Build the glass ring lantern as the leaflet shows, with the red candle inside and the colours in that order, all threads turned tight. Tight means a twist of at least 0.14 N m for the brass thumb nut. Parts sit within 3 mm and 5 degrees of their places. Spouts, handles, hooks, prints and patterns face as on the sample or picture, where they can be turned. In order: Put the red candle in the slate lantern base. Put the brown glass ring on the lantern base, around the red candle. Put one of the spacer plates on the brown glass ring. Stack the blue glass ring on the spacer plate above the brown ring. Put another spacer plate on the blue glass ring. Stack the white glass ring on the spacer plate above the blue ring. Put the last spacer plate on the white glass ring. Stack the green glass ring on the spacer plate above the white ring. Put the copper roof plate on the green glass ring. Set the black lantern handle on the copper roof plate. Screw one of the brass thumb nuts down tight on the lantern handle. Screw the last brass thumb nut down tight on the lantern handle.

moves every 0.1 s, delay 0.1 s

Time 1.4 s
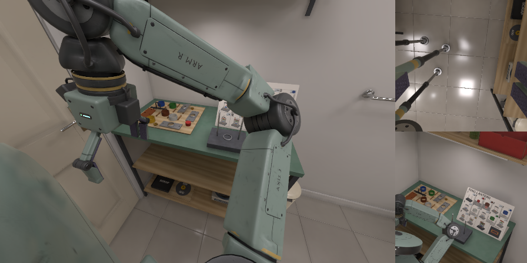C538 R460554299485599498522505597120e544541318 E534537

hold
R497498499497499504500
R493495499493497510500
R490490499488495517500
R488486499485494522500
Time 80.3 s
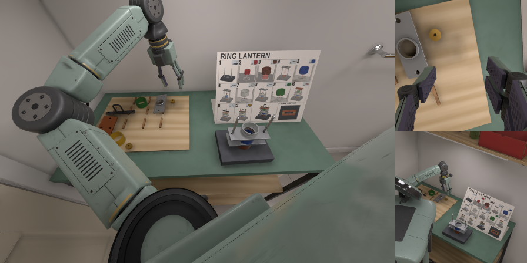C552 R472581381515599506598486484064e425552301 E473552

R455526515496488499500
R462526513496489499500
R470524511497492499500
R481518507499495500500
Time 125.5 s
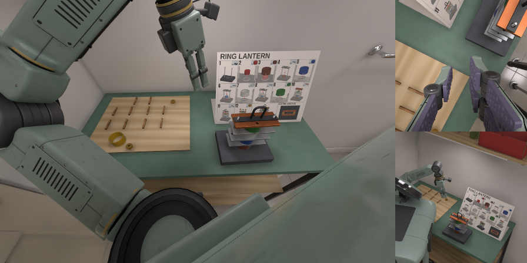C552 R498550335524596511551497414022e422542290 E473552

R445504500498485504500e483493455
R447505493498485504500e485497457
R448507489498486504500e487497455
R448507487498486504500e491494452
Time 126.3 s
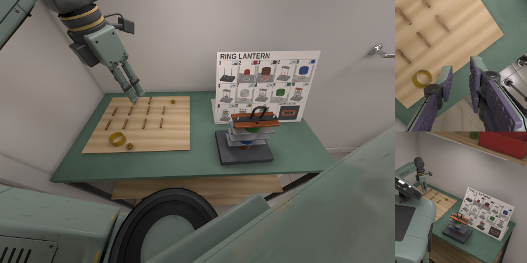C552 R453555328510599511583498444022e411540254 E473552

R453513486496486503500e500501470
R457525488496486503500e496511476
R469538491496486502500e495515481
R483547495497485502500
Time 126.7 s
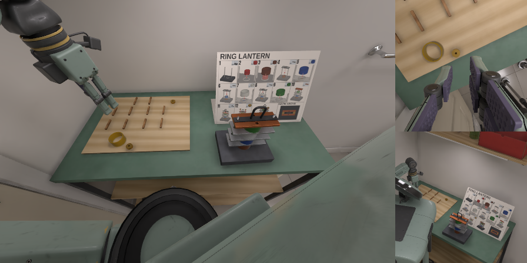C552 R434563322504600507593499462022e411541240 E473552

R494551498497485503500
R499553500496486502500
R500551500496487501500
R500544500498490501500
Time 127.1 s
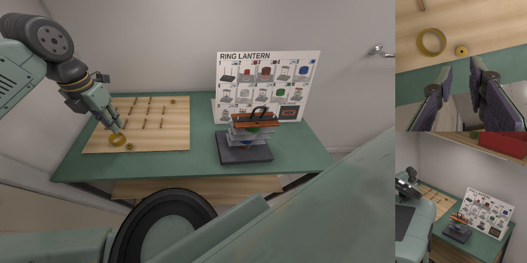C552 R431585321501600502599499483022e409547235 E473552

R500532500499493501500
R500519500
R501510500500499500500
hold
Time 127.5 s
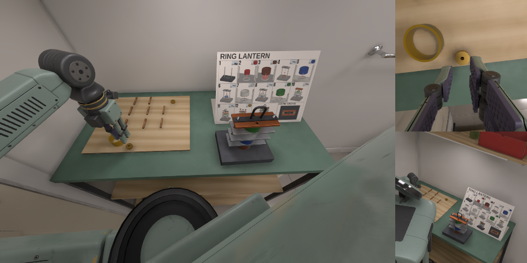C552 R431598321500600500600500491022e408551235 E473552

hold
hold
R500513500500500500518
R501526500
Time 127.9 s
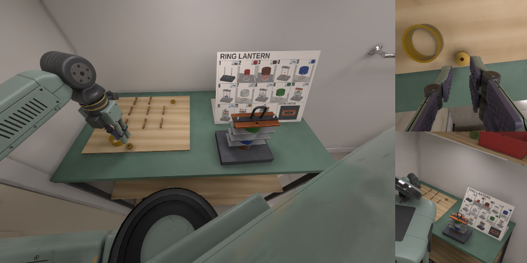C552 R431598321500600500600500492022e407552235 E473552

R501532500
R501530500
R501522500
R500513500500500500500
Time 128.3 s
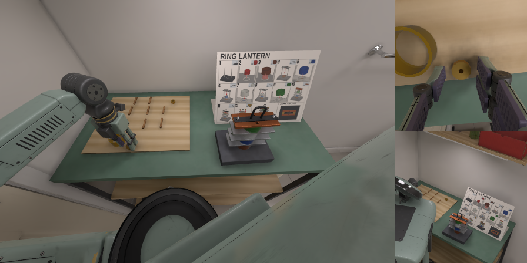C552 R431610321500600500600500492040e406557235 E473552

R500505500
hold
hold
R500500500500500500476
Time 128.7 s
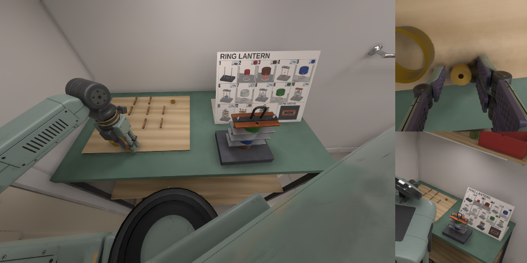C552 R431613321500600500600500492040e406559235 E473552

hold
hold
hold
hold
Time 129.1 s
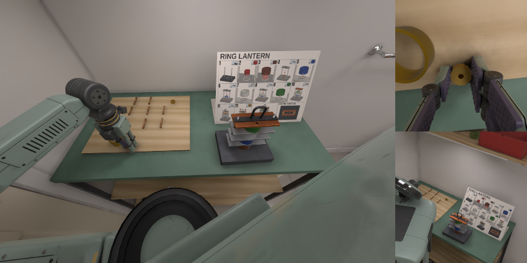C552 R431613321500600500600500492024e406559235 E473552

hold
hold
hold
R501494500500501500490
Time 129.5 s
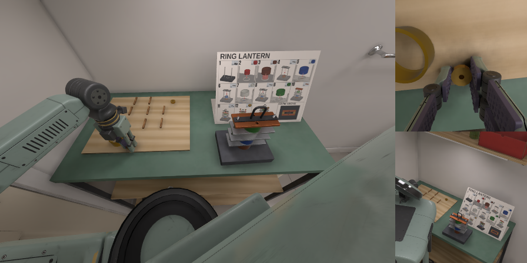C552 R431613321500600500600500492023e406559235 E473552

R503484501
R511473503500503500500
R523465506500508500500
R533461509500511500500
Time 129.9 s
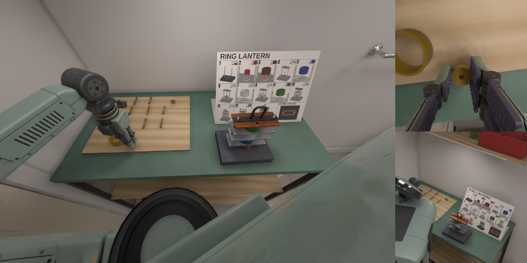C552 R433607322500600500599500490023e406556236 E473552

R539463510499513500500
R542464511499514500500
R543465511500514500500
R544465511500514499500
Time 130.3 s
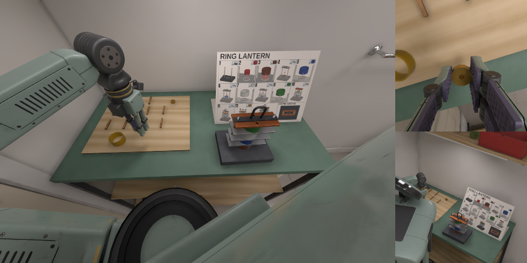C552 R449591326499600500596501472023e408546247 E473552

R544465511500514499500
R543465511500515499500
R542466510500514500500
R542466511500514500500
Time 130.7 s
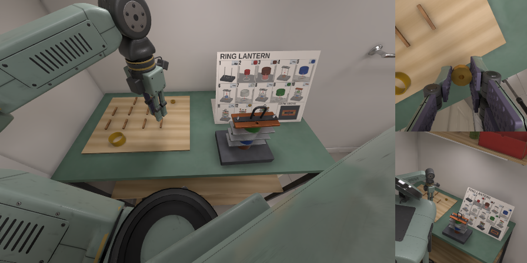C552 R469574331499600500586500449023e413537262 E473552

R543465511500514500500
R544466510500514499500e524484537
R545470507500514499500e523495544
R548476504500514500500e525496542
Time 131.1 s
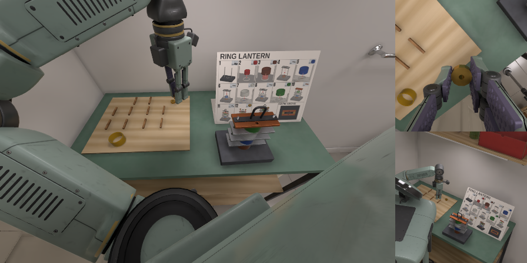C552 R488560335500600500574500433023e423528277 E473552

R552483499500514500500
R555490494500514500500e530495535
R555496490500514499500e530502538
R554500489500514499500e531500533
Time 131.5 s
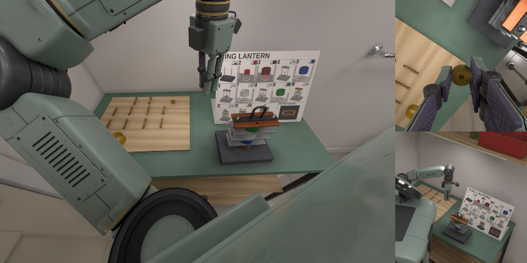C552 R510553334499600500558500419023e435525294 E473552

R554501488500514499500e536501534
R555500488500514499500e540504535
R556500488500514499500e543500530
R555501488500514500500e545497524
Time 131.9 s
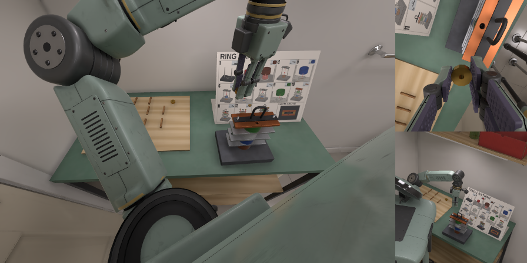C552 R534553329499600500540500409023e450526309 E473552

R554502488501514500500e549505526
R548509490501512499500e543511523
R538519492500509499500
R523521495500505499500
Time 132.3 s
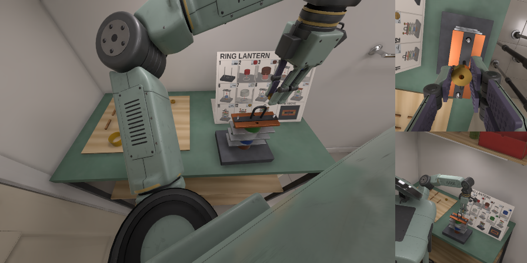C552 R555556325499600500522500403023e470527319 E473552

R509516498500502499500
R501510500
hold
hold
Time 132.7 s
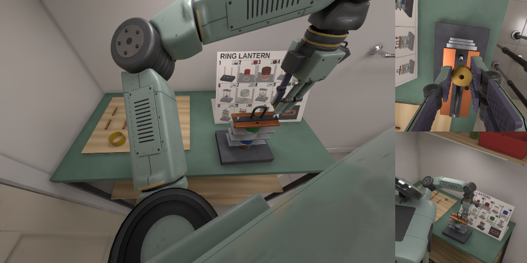C552 R560562324500600500519500402023e474530322 E473552

R500500500
hold
R500501500
R501502500
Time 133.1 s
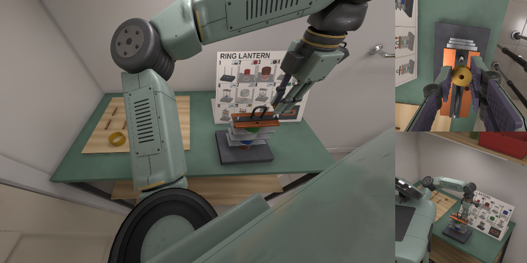C552 R560562324500600500519500402023e474530322 E473552

R502504501
R502505501
R502505501
R502505500
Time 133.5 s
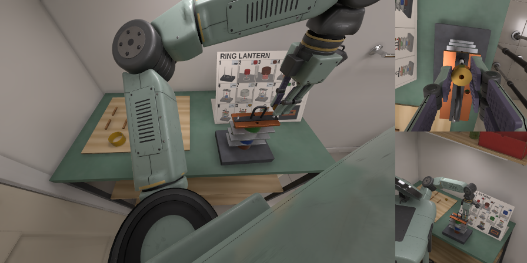C552 R560564324500600500519500402023e474530323 E473552

R502505500
R502504500
R502504501
R501505500
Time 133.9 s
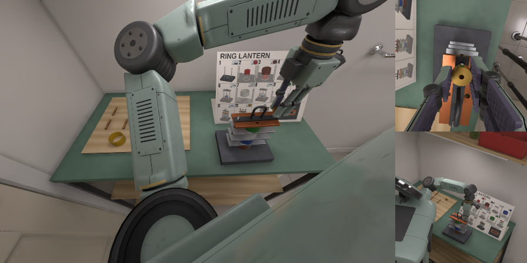C552 R561566324500600500519500402023e475531323 E473552

R501505500
R500505500
R500505500
R500505500
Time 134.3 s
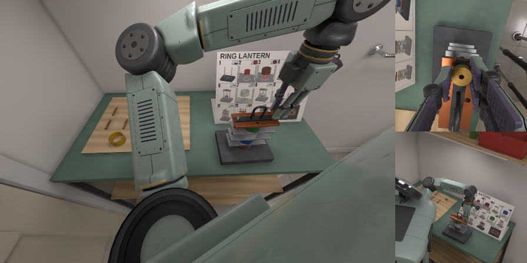C552 R561568324500600500519500402023e475532324 E473552

R500504500
R500502500
hold
hold
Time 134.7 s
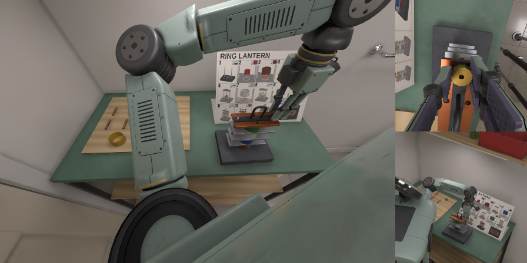C552 R561569324500600500519500402023e475533324 E473552

R500500500500512500504
R500500500500525500500
R500500500500539500500
R500500500500550500500
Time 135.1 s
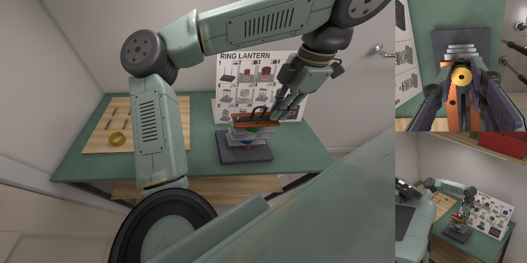C552 R561569324500600500495500400023e475535325 E473552

R500500500500554500500e505513508
R500500500500555500500e503506504
R500500500500556500500e500502501
R500500500500556500500e500499499
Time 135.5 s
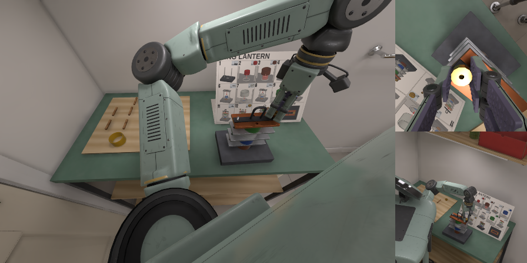C552 R562570324500600500426500433023e477541329 E473552

R500500500500556500500e501501500
R500500501500555501500e500500500
R500500501500556501500e501501501
R500500501500556500500e500500500
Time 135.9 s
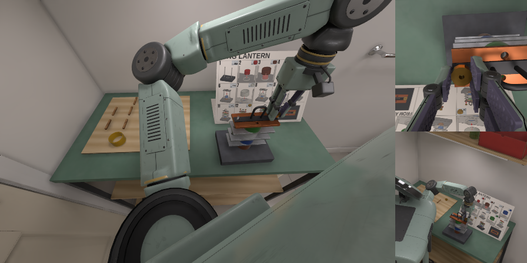C552 R561569324500600500400500498023e477541329 E473552

R500500501500556500500e500498499
R500500501500552500500e501500500
R500500501500534500500
R501500501500513500500
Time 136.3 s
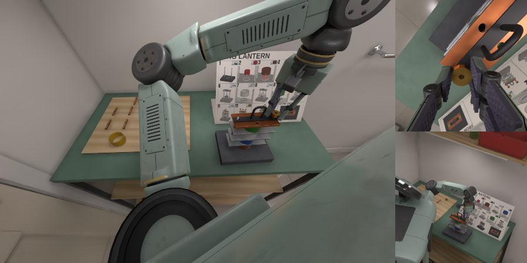C552 R561570324500600500429500570023e477542329 E473552

hold
hold
R500500500500500500500
hold
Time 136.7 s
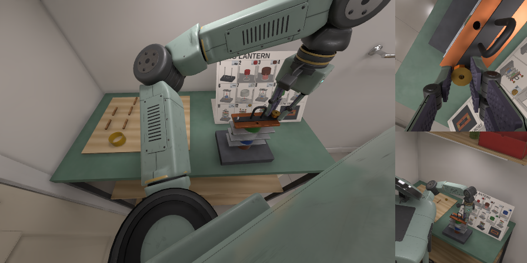C552 R561570324500600500438500578023e478542329 E473552

hold
hold
R501500500500488500510
R501500501500474500508
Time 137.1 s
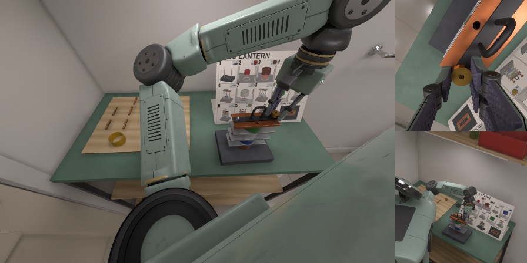C552 R561570324500600500436500577023e478542329 E473552

R501500501500460500500
R500500500500450500500
R500500500500444500500
R500500500501443500500e496487492
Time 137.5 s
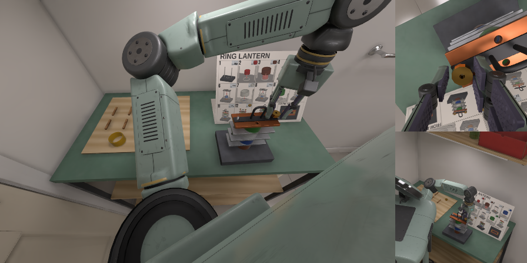C552 R562570324500600500403500526031e476536326 E473552

R500500500501444500500e500500500
R500500501500444500500e499501500
R500500501500444499500e499499499
R500500500500444500500e500502501
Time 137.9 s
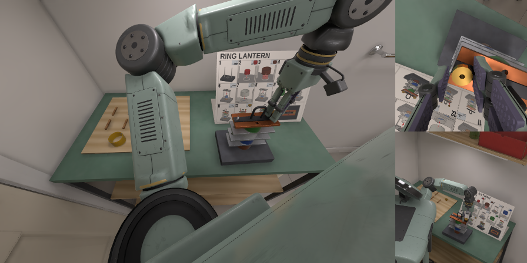C552 R562570324500600500411500455031e475532324 E473552

R499500500500443500500e499500500
R500500501500443500500e499499499
R500500500500444500500e500502501
R500500500500443500500e499499500
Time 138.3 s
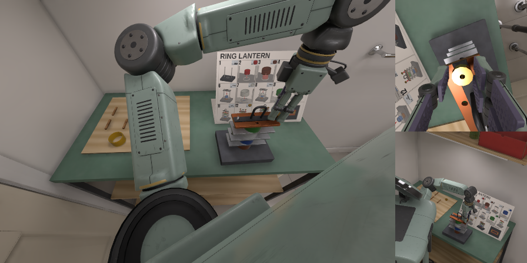C552 R562569325500600500482500402031e474532324 E473552

R500500500500443500500e499498499
R499500500501444500500e500502501
R499500500501443500500e500505503
R500500500500444500500e499499499
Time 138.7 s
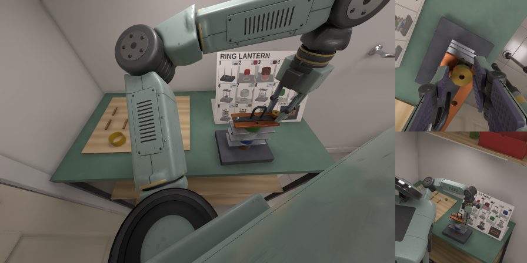C552 R561570325500600500561500421031e474533324 E473552

R500500499500444500500e499499499
R500500499500443500500e500502501
R500500500500443500500e499498499
R500500500500443500500e499498499
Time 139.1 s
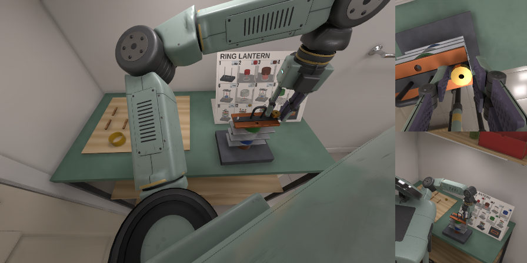C552 R561570324500600500600500491031e474533324 E473552

R500500500501443500500e500501501
R500500500500448500500e500500500
R500500500500467500500
hold
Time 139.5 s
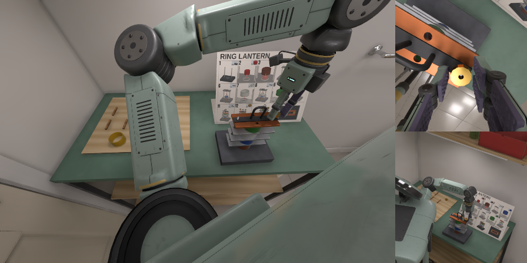C552 R561570324500600500578500563031e474532324 E473552

hold
hold
R501500500500512500487
R500500500500525500500e504514509
